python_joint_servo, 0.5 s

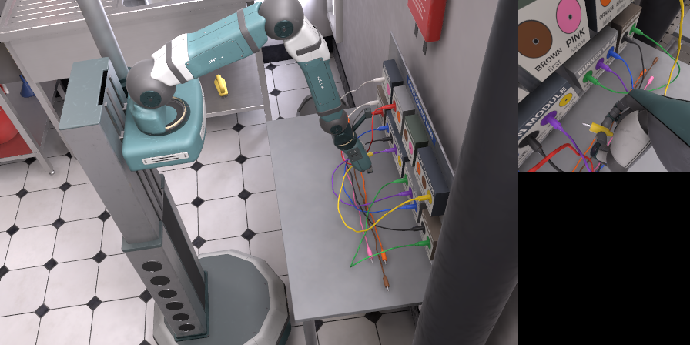R joints -1 63 105 -9 93, 588 42 151, 31 61 -73, 19 -79 -58, 2, tips 18 35 106, 18 58 107, 7 46 62. Torso joints 900. Camera 326 -975 1359, -4 64 -76, 99 -9 -13
arm.servo_j([-0.017, 1.103, 1.833, -0.164, 1.625])
arm.gripper.move(0.002)
arm.move_thumb(0.018, 0.035, 0.106)
arm.move_index(0.018, 0.058, 0.107)
arm.move_middle(0.007, 0.046, 0.062)
torso.move(0.900)

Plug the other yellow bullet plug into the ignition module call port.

arm.servo_j([-0.025, 1.285, 1.495, 0.066, 1.820])
arm.gripper.move(0.000)
arm.move_thumb(0.018, 0.042, 0.102)
arm.move_index(0.020, 0.051, 0.104)
arm.move_middle(0.007, 0.045, 0.063)
